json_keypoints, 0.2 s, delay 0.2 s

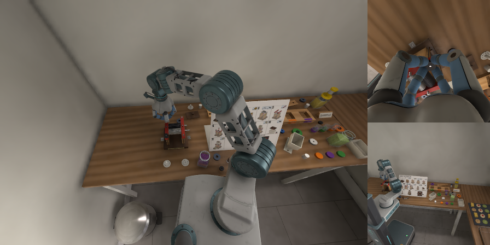R 447 362 157, 1 0 -100, 49 -87 0, 18, tips 0 -14 154, 19 0 156, 0 22 157, -17 0 155. Base. Head 10 55. Camera 11 177 767, 56 10 -82, 17 -98 0
{"arm": {"points": [446.5, 362.0, 277.5, 438.2, 378.4, 157.4, 456.5, 345.5, 157.6], "thumb": [0.0, -14.1, 153.7], "index": [19.1, 0.0, 155.8], "middle": [0.0, 22.5, 157.2], "ring": [-16.9, 0.0, 155.1]}, "base": [0.0, 0.0, 0.000], "head": [0.175, 0.961]}

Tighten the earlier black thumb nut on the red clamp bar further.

{"arm": {"points": [448.1, 359.2, 278.2, 438.7, 377.8, 158.1, 458.6, 340.6, 158.2], "thumb": [0.0, -17.8, 154.2], "index": [22.7, 0.0, 156.2], "middle": [0.0, 25.7, 157.3], "ring": [-20.4, 0.0, 155.5]}, "base": [0.0, 0.0, -0.001]}
